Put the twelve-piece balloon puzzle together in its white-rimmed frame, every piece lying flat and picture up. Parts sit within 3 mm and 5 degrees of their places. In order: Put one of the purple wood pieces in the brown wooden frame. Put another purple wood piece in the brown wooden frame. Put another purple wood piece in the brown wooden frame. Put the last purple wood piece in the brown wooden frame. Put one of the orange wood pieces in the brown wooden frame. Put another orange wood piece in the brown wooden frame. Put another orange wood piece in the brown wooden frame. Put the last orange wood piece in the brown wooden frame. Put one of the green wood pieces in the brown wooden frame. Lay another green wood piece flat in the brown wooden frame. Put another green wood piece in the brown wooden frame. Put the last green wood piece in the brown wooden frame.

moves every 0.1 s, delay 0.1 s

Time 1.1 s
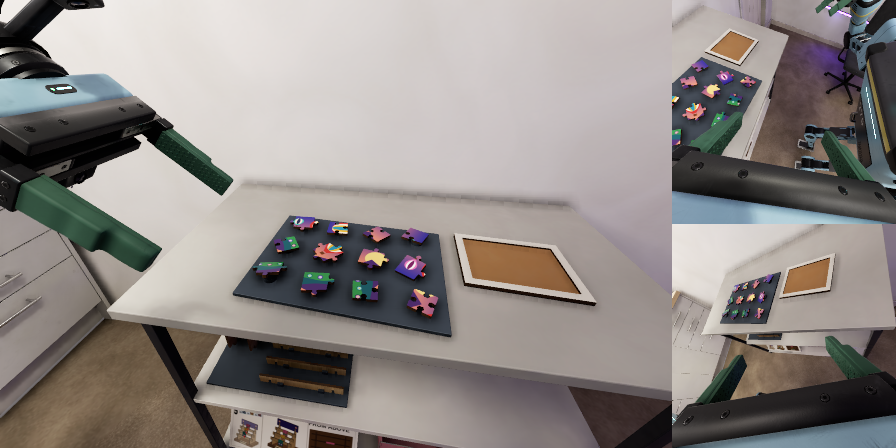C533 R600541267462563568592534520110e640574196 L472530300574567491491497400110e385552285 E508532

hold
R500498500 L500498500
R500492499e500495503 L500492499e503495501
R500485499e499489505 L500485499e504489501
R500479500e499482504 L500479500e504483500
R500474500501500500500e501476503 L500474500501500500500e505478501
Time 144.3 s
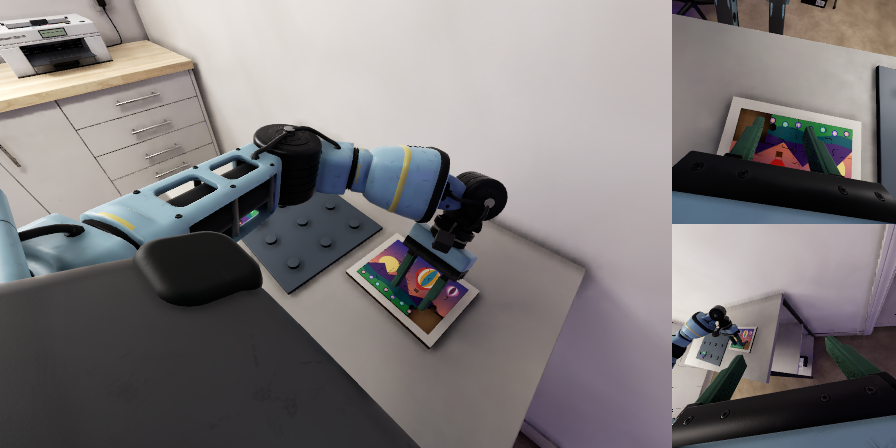C545 R612538209510563577585534461110e602572132 L535617318457583465436500577054e482558339 E544545

L487490508500485500500
L480491513500478500500e463492515
L473492517500471500500
L469492519500466501500
L467494520499464501500
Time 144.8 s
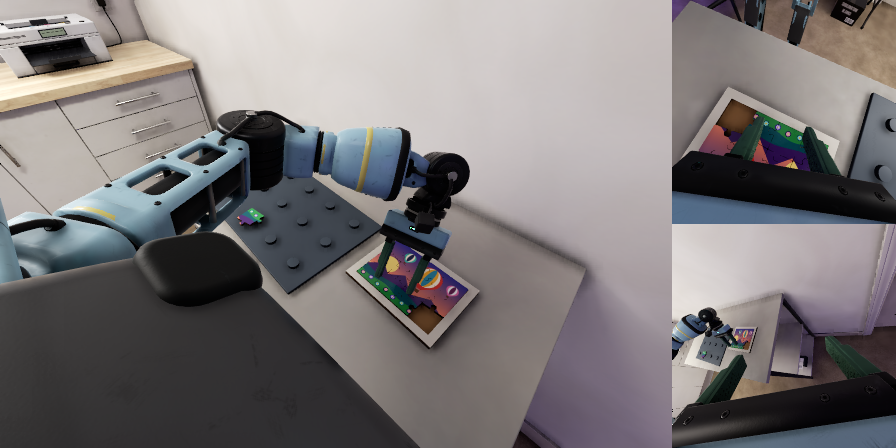C545 R611537209510563577585534461110e602572132 L525612324474584451411500547054e459554346 E544545

L467496521499463500500
L468496522500463500500
L468497522500464500500
L467498522500464500500e438491487
L467498522500463500500e439489482
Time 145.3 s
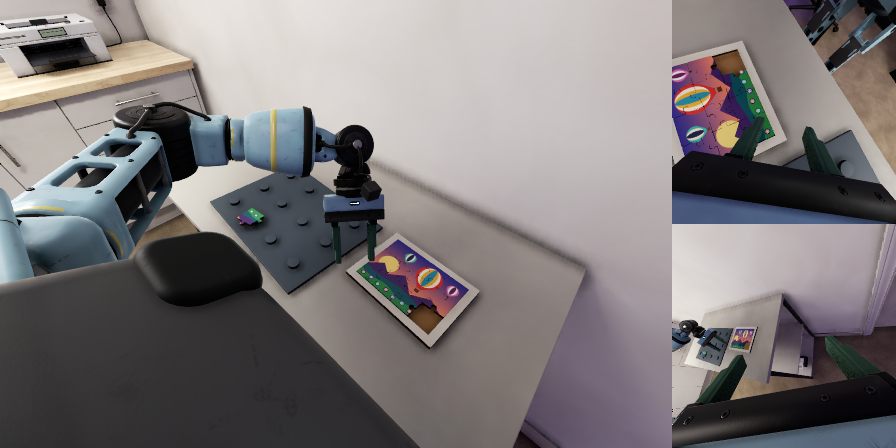C545 R611537209510563577585534461110e602572132 L508610336512583446402500478054e424552344 E544545

L467498522500463500500
L467499523499463500500
L467499524500464500500
L466499524500464500500
L466499524500463500500
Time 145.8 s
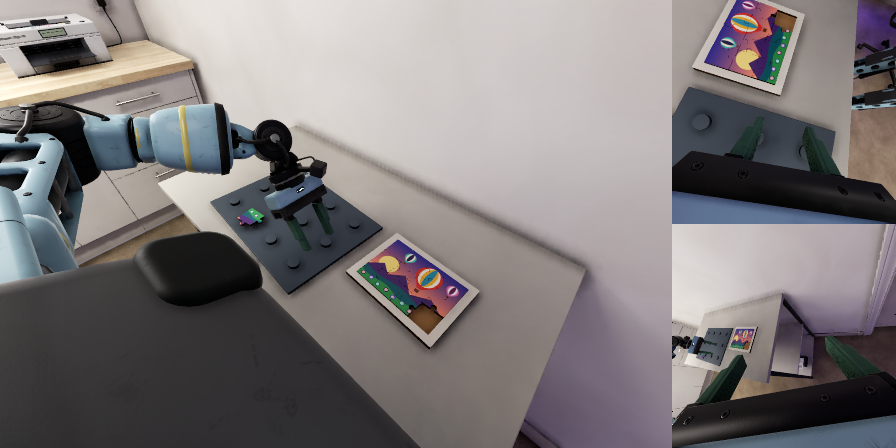C545 R612538209510563577585534461110e602572132 L490610349544583466440500420054e396547330 E544545

L466500523500463500500
L466501524500464500500
L465501524500464500500e473492470
L465501524500463500500
L465502524500463500500
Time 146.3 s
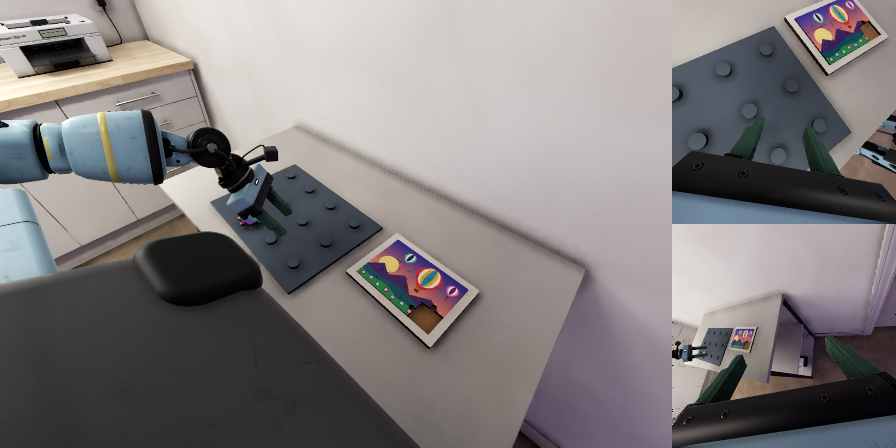C545 R612538209510563577585534461110e602572132 L471610362556583502506499400054e380542314 E544545

L464504524500463500500
L465504523501465500500
L469506520501469500500e494496489
L475508516500474500500
L483508511500482500500
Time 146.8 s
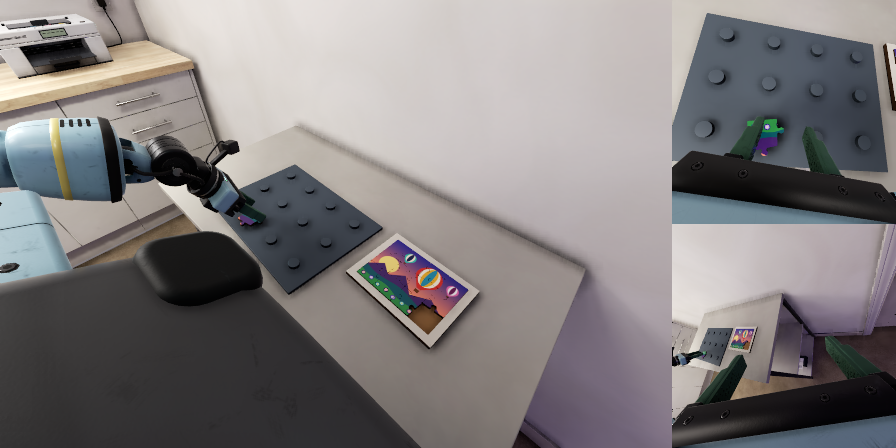C545 R612538209510563577585534461110e602572132 L453613375544582536564499423054e375538307 E544545

L490508506500490500500
L496506503500495500500
L499504501
L500502500
L500501500
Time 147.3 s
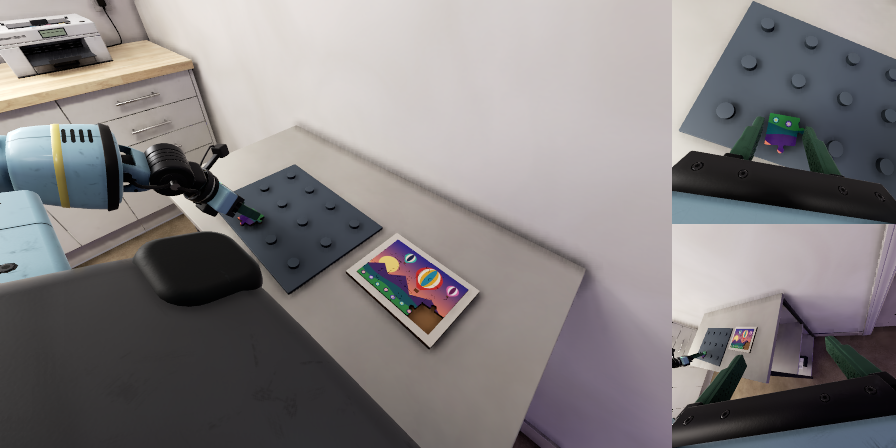C545 R612538209510563577585534461110e602572132 L449616377538583541574499433054e375538307 E544545

hold
hold
hold
L500504499
L500508498
L499509499
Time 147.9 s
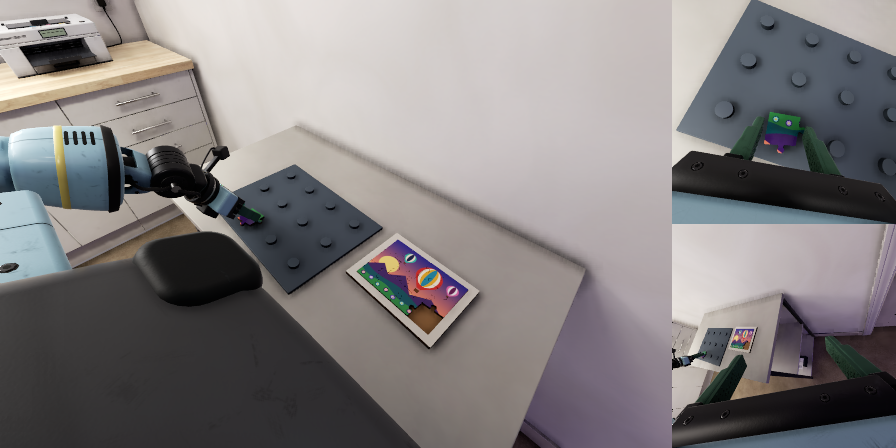C545 R612538209510563577585534461110e602572132 L449618377538583541574499433054e376539308 E544545

L499507500
L500503500
hold
hold
L500500500500500500485
hold
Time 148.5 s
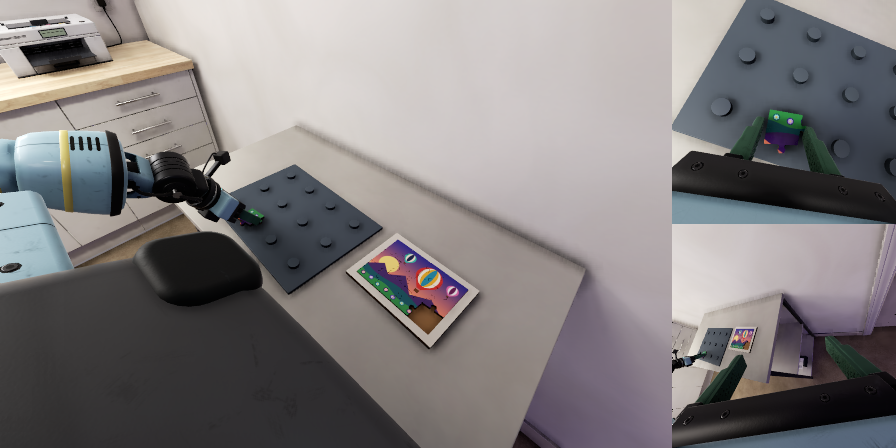C545 R612538209510563577585534461110e602572132 L449620377538583541574499433047e376539308 E544545

hold
hold
hold
L500497500500500500492
L500494500
L500490500
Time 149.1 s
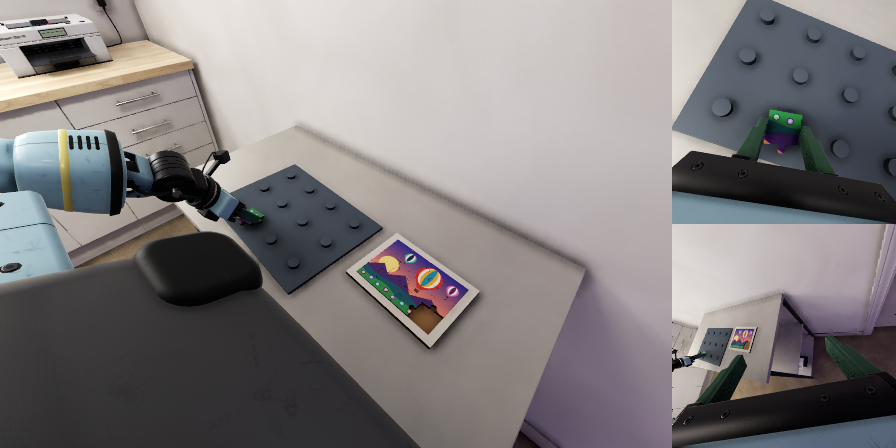C545 R612538209510563577585534461110e602572132 L449618377538583541574499433045e376538308 E544545

L500489499
L500492500
hold
hold
hold
L503496498500503500500
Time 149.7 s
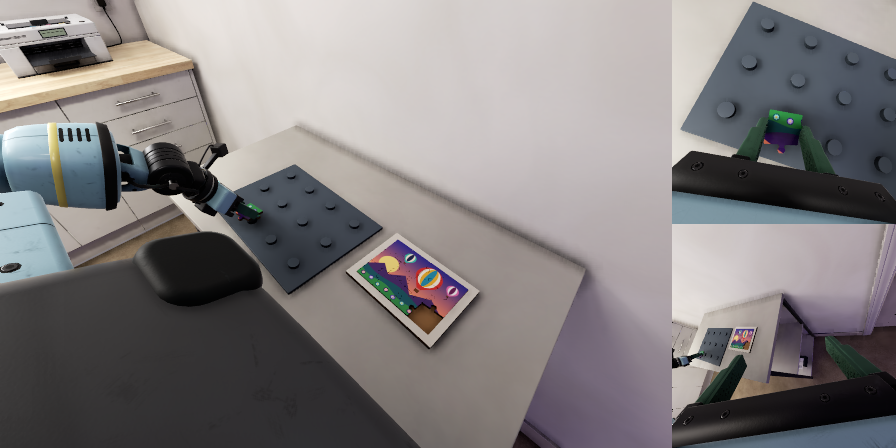C545 R612538209510563577585534461110e602572132 L449615377538583541574499433045e375538306 E544545

L508493495500507500500
L516492490500514500500
L524492484500522500500
L532493479500530500500e505506509
L537495475499535500500e508511514
